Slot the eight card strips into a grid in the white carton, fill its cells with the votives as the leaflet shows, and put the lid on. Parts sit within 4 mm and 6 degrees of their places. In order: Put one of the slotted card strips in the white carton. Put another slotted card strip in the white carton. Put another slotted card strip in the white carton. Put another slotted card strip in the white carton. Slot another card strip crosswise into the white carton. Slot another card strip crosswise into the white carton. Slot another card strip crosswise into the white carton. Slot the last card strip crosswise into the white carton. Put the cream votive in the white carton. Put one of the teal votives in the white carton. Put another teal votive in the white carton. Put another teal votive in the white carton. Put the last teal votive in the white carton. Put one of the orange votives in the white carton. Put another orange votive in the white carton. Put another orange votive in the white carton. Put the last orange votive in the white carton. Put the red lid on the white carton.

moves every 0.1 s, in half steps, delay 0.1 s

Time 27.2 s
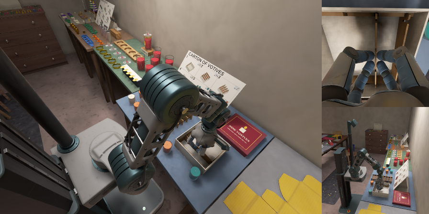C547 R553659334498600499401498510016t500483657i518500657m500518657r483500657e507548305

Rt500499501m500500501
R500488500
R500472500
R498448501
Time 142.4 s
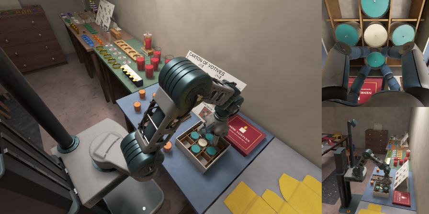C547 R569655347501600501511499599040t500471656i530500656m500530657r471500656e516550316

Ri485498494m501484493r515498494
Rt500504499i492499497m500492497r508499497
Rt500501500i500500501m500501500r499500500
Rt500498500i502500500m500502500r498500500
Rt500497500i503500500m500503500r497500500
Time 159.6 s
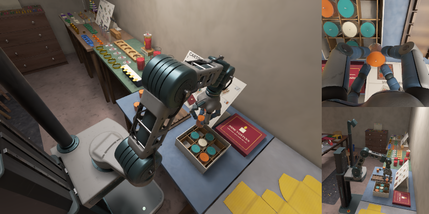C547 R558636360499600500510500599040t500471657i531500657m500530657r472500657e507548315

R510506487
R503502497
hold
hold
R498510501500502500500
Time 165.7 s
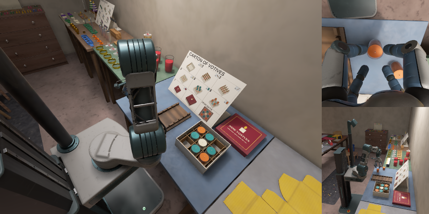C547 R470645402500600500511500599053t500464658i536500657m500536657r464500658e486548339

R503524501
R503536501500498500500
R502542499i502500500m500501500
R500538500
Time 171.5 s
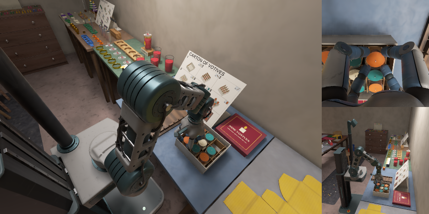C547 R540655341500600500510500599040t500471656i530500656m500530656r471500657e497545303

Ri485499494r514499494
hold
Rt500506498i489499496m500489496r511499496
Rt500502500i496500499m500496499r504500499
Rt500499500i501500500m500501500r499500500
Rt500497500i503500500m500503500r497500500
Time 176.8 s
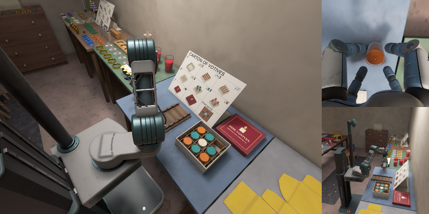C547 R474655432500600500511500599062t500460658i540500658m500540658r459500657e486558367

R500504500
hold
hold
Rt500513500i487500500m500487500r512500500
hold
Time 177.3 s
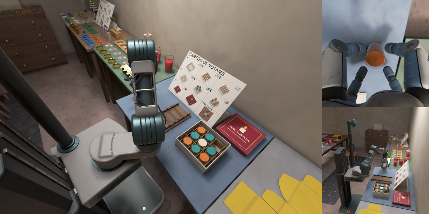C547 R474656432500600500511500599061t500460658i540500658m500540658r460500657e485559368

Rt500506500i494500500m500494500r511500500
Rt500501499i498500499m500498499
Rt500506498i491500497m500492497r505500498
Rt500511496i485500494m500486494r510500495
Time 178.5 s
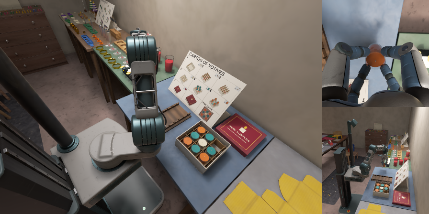C547 R476638431500600501510499599040t500471657i530500658m500530657r471500657e487555362

R563484443
R575494434
R581498427
R583500426
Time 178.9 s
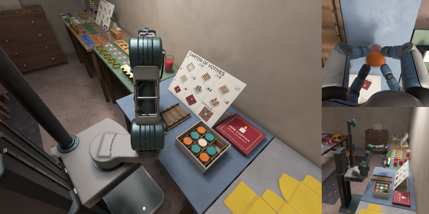C547 R489635418500600501511499599040t500471657i530500658m500530657r471500657e491550350

R583500426
R582498429
R582498429
R583500426
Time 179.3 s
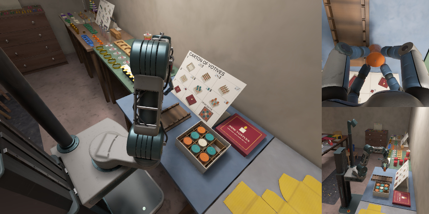C547 R506635403500600501510499599040t500471657i530500658m500530657r471500657e496547336

R583500426
R582498429
R582498429
R581500427
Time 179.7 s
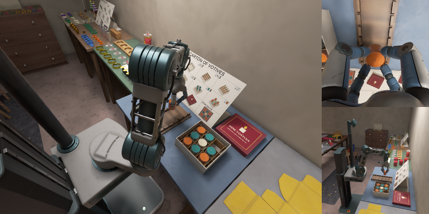C547 R524635387500600501510499599040t500471657i530500658m500530657r471500657e498545324

R581500427
R581498427
R582498429e514508469
R582500429
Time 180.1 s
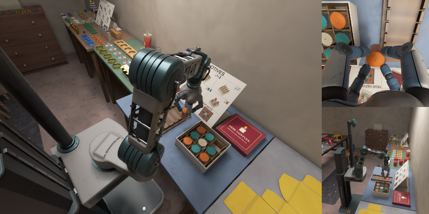C547 R541634371500600501510499599040t500471657i530500658m500530657r471500657e500545316

R581500427
R582500429
R583500426
R583498426
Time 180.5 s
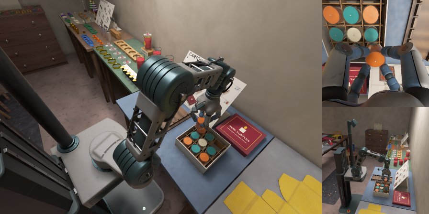C547 R558635355499600500510500599040t500471657i530500658m500530657r471500657e505547311

R578502431
R572508437
R557512449
R538512466
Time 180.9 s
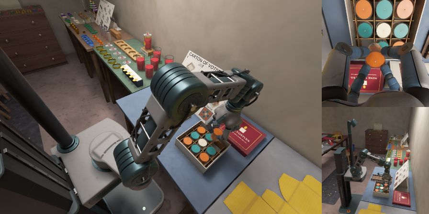C547 R574636340499600501510500599040t500471657i530500658m500530657r471500657e512549308

R519508484m501481492
R509504494m501481492
Rm501481492
Rm501481492
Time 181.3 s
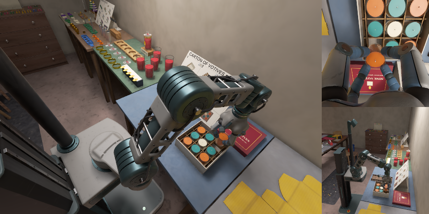C547 R577637337500600500510500599040t500471657i530500658m500530657r471500657e515551308

Rm501481492
R498504501m501481492
R496516500m501481492
R497526499m501481492
R497534499m502481492
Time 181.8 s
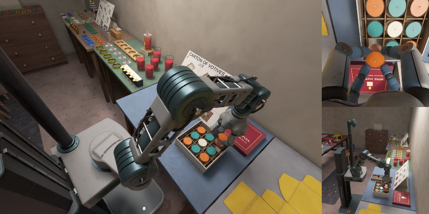C547 R577639337500600500511500599040t500471657i530500658m500530657r471500657e515551308

R500536500m502481492e508512499
R500536500m502481492
R500538500m502481492
R499540503m502481492
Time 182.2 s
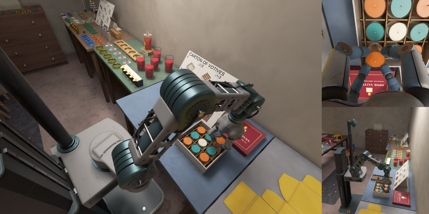C547 R577646337500600500511500599040t500471657i530500658m500530657r471500657e517553308

R499534503m502481492
R499526498m502481492
R499516498m502481492
R500506500m502481492
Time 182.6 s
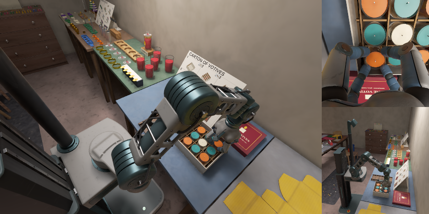C547 R577654337500600500511500599040t500471657i530500658m500530657r471500657e520555309

Rm502481492
Ri480500491m502481492
Rm502481492
Rt500506498i490500496m501490496r509500497
Rt500499500i500500501m500501500r501500500
Rt500498500i502500500m500502500r498500500
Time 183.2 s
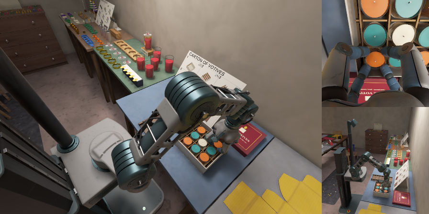C547 R577655337500600500511500599041t500470657i530500658m500530657r470500657e520555309

Rt500496500i504500500m500504500r496500500
Rt500496500i504500499m500504500r496500500
hold
Ri502500500
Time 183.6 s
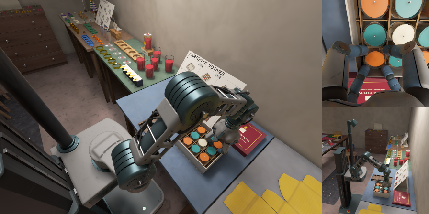C547 R577655337500600500511500599051t500465658i535500658m500535658r466500657e520555309

Rt500499500r499500500
R500498500i501500500r499500500
R500496500
R500492500
R500488500
R500484500
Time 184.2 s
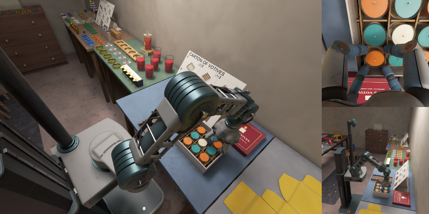C547 R577654337500600500511500599052t500464658i536500658m500535658r465500657e520555309

R500478500
R505470502500498500500
R512458508500494500500
R526462516500486500500
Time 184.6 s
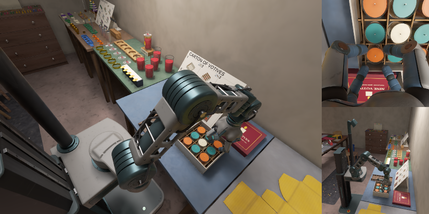C547 R577649337500600500510500599052t500464658i536500658m500535658r464500657e518553309

R543478526500474500500
R556494534500468500500
R562498538499466498500
R560500539499466498500
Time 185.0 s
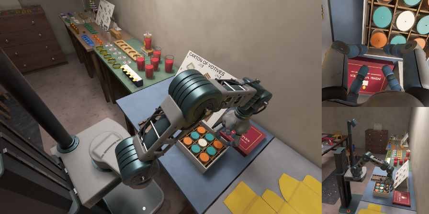C547 R586644342500600501494499600052t500464658i536500658m500535658r464500657e524556313

R560500537499466498500
R561502536499466498500
R561500536499464498500e550548538
R560500539500464500500
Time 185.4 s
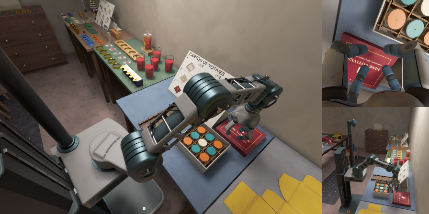C547 R599644349500600500469500595052t500464658i536500658m500535658r464500657e534563321

R560502539500466500500
R562508538499470498500
R562516538499476498500
R553520531501486497500
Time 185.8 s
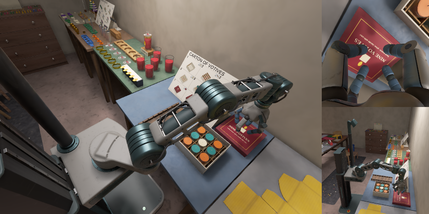C547 R612644357499600500446500584052t500464658i536500658m500535658r464500657e545575330

R535520523501494497500
R518512512
hold
R503502501
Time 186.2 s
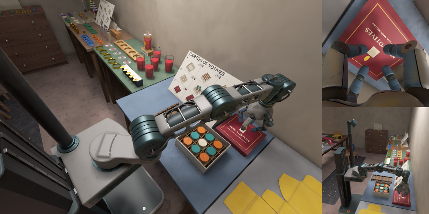C547 R620648362500600500440500580052t500464658i536500658m500535658r464500657e552585337

hold
hold
Rt500495501i504500501m500505501r495500501
Rt500474504i526500504m500527504r473500504
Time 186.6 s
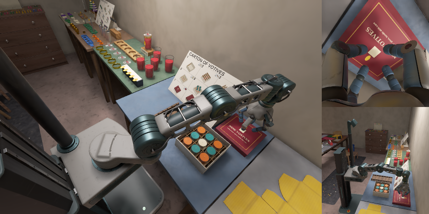C547 R620648362501600500440500580053t500464658i536500658m500536658r464500657e552585337

Rt500444498i557500498m500557498r443500498
Rt500432486i569500487m500571485r427500484
Rt500445479i560500478m500560478r440500478
Rt500469482m500535481
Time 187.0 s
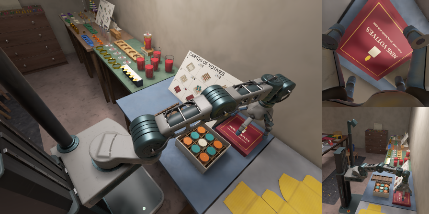C547 R620648362501600500440500580161t500399652i597500655m500598654r401500654e552585337

hold
Rt500496497i506500495
hold
R500506500
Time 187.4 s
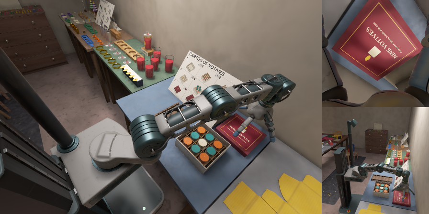C547 R620648362501600500440500580161t500379639i621500640m500620640r379500640e552585337

R498520501
R494538500
R492554501498500501500
R492560501
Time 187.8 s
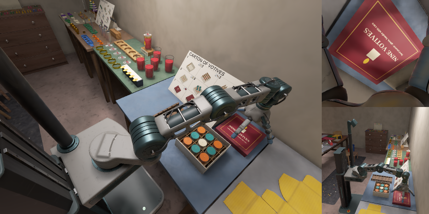C547 R619654362500600500440500580161t500378639i622500639m500620640r379500640e552586337

R494556502
R497544499e502518493
R499534498
R500522500
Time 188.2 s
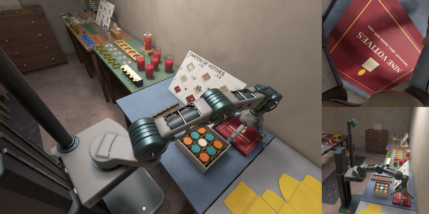C547 R618665362500600499440501580161t500378639i622500639m500620640r379500640e552589337

hold
hold
R500500500
hold
Rt500513509i487500509m500487509r513500508
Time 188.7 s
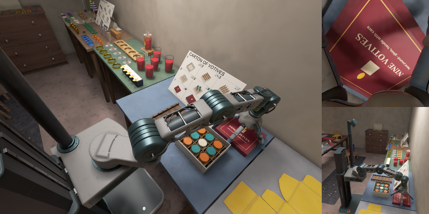C547 R618667362500600499440500580161t500378639i622500639m500620640r379500640e552590336

hold
Rt500511507i488500508m500488508
Rt500506503i492500505m500492505r509500506
Ri495500503m500495503r502500502
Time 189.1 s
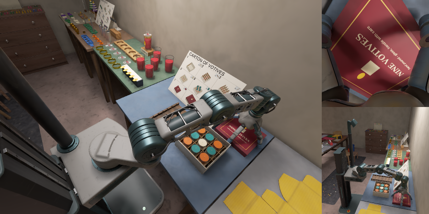C547 R618667362500600499440500580161t500390647i611500647m500610647r390500647e552590336

Rt500506504i492500505m500492505r505500503
Ri492500504m500492504
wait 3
R500500500
R500496500
R500486500
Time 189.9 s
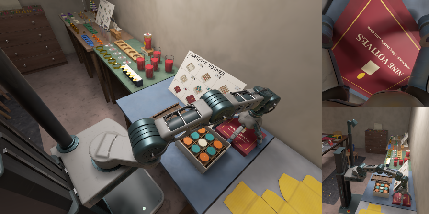C547 R618666362500600499440501580161t500391649i609500647m500608648r391500648e552590336

R500468500
R500452500
R500444500
R500442500
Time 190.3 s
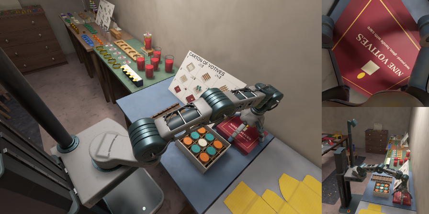C547 R618661362500600500440501580161t500392649i609500648m500609648r391500648e551587336

R499440498501502502500
R495442493501504502500
R488450475500512500500
R479462457499520498500
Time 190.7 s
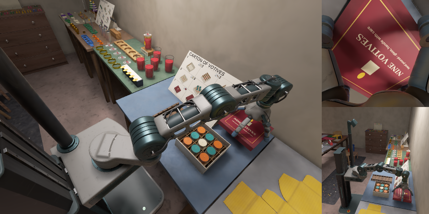C547 R618648362500600500441500581161t500392649i609500648m500609648r391500648e551583336

R470476441499526498500e465452445
R465488434499530498500
R462496431500532500500
R459496434500530500500
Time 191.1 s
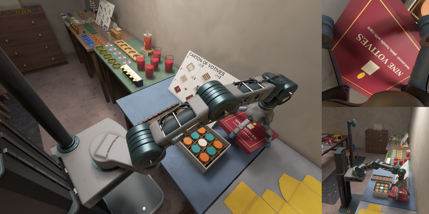C547 R612643350502600499457501590161t500392649i609500648m500609648r391500648e544573326

R449496447500520500500t500504502i493500504r505500503
R437498460501508497500
R429498478499494498500
R424498491499484498500
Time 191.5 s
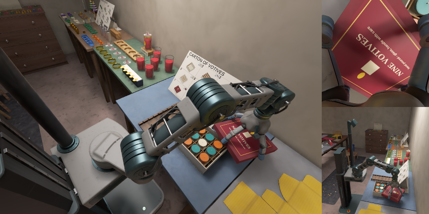C547 R601642339503600499471502596161t500392649i609500648m500608648r391500648e533562315

R423500500498480501500
R422500499498480501500
R423500500497480499500
R423500500499480498500
